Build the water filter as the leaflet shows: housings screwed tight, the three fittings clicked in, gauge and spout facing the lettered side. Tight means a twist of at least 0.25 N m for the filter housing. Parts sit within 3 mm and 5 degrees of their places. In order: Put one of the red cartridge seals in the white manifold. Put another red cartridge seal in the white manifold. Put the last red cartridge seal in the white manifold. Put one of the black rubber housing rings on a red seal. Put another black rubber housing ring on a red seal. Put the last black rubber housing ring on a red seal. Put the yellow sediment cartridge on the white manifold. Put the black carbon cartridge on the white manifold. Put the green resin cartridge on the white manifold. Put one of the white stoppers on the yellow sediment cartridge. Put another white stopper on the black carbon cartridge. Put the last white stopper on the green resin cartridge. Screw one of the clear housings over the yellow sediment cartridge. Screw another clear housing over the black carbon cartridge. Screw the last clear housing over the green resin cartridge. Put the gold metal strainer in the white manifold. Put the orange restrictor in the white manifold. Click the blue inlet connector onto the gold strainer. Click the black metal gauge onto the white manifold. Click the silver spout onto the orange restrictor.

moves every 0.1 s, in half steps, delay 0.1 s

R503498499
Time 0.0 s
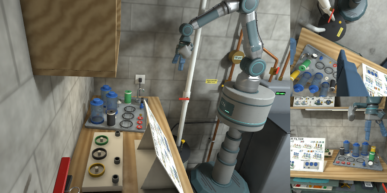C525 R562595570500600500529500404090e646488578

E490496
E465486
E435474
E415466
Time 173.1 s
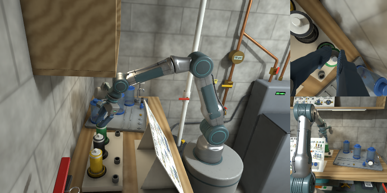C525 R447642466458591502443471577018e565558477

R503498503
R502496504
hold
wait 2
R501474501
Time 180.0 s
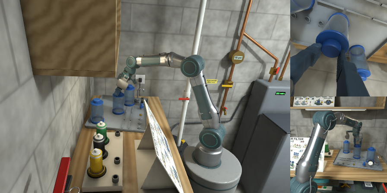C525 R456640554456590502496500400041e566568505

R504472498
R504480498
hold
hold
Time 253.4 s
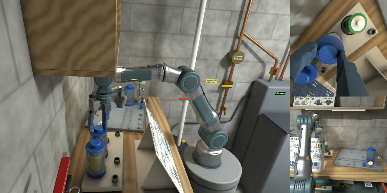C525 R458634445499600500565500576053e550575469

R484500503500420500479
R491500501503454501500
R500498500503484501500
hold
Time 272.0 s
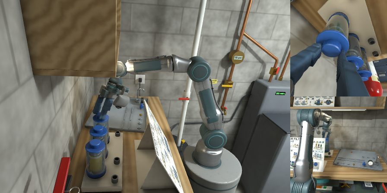C525 R452631459467590471563498422041e568565481

R489500502500560503500
R489500503501562503500
R489500506501562503500
R490500508501560502500
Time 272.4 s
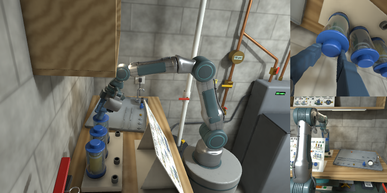C525 R449631460457590489521499402041e570564478

R491500509502560502500
R492500510502562502500
R493500511502562500500
R494500511502560500500
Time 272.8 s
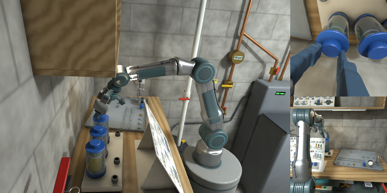C525 R446631462457590510475499403041e566566474

R496500514503560501500
R498500514503562501500
R499500514501562502500
R501500514501554502500
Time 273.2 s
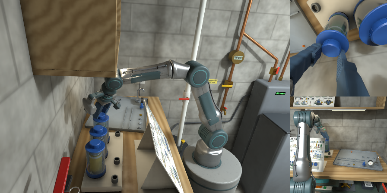C525 R445631464466590528435499424041e557570470

R503500511501544501500
R503500508502526501500
hold
hold
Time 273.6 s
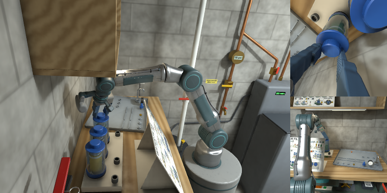C525 R445631466474589537417499444041e553573468

R503502502500500500512
hold
hold
hold
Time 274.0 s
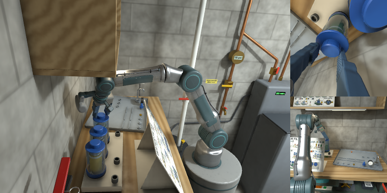C525 R445631466474589537417499444053e553573468

R504498501500496500500
R501496491501468498500
R501494481499436497500
R508494475497414495500
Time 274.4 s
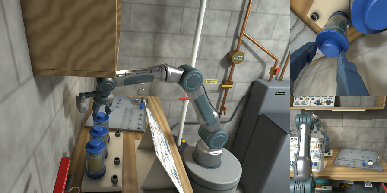C525 R444631465469590532428500431053e557570470

R515496478495404491500
R522498482494398487500
R524498484497396486500
R527498489500396486500
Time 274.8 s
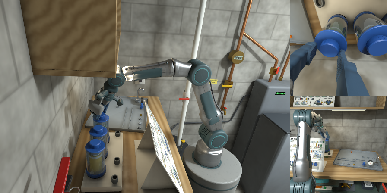C525 R447631460463593503492500400053e565566476

R528498497502398486500
R530498503505396487500
R529498508507392488500
R527498514510392490500
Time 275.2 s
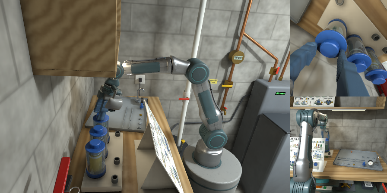C525 R453631459479596482566500424053e560568479

R525500521512392492500
R522500524513392494500
R514498529516392497500
R508498529516392500500
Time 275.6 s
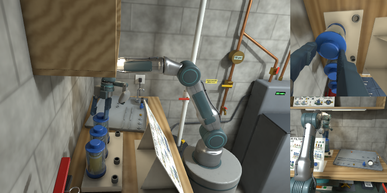C525 R457631463499598481600500497053e551573480

R502500530514392503500
R496500530513392506500
R490498528511392508500
R484498520510402510500
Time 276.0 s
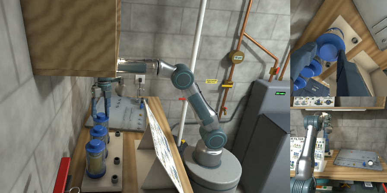C525 R456632470506600494570500571053e546576479

R483502511507416512500
R489502504505446509500
R496498501502478506500
hold
